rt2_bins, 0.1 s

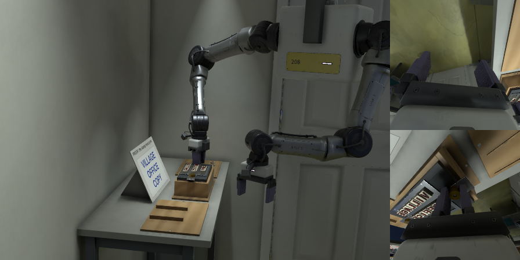R 122 -485 94, 0 0 -100, -100 -3 0, 22. L 449 -2 139, 0 0 -100, 0 -100 0, 94. Base. Camera 1644 666 612, -78 -60 -19, -62 79 3

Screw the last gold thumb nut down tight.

0 128 128 128 128 128 163 154 128 128 128 128 128 128 0 128 128 128
